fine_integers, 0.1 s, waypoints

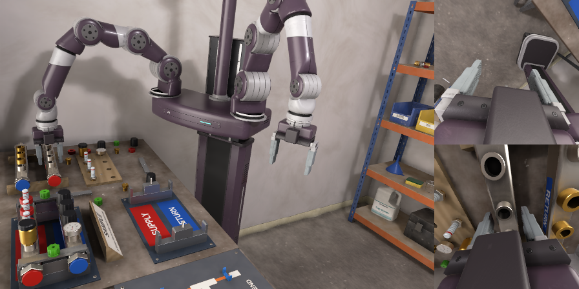R 442 -396 53, 0 0 -100, 87 -49 0, 55. L 241 416 227, 0 0 -100, 0 -100 0, 94. Base. Camera 1102 644 600, -82 -45 -36, -51 85 10
44184,-39560,5257,27131,15811,5,5512,24150,41615,22665,31396,-2,1,9400,0,0,0

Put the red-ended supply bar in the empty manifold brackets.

44189,-39558,5273,27200,15692,25,1512,24269,41558,22615,31419,0,-15,9400,-24,-2,1
